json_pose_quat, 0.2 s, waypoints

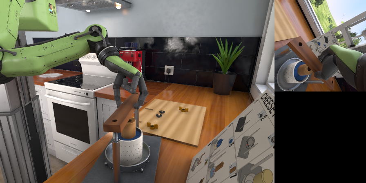R 460 -420 203, -6 -41 -91, 95 -30 7, 34, tips 15 20 124, 24 69 126, 7 69 125, -10 43 55. Base. Camera 442 -855 373, 9 95 -29, 100 -9 1
{"arm": {"position": [0.460, -0.420, 0.203], "rotation": [0.153, 0.792, 0.572, -0.150], "gripper": 0.034, "thumb": [0.015, 0.020, 0.124], "index": [0.024, 0.069, 0.126], "middle": [0.007, 0.069, 0.125], "ring": [-0.010, 0.043, 0.055]}, "base": [0.000, 0.000, 0.000]}

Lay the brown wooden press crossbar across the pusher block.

{"arm": {"position": [0.460, -0.418, 0.199], "rotation": [0.154, 0.791, 0.573, -0.151], "gripper": 0.019, "thumb": [0.017, 0.052, 0.114], "index": [0.022, 0.052, 0.121], "middle": [0.006, 0.054, 0.119], "ring": [-0.010, 0.043, 0.056]}, "base": [-0.001, 0.000, -0.001]}
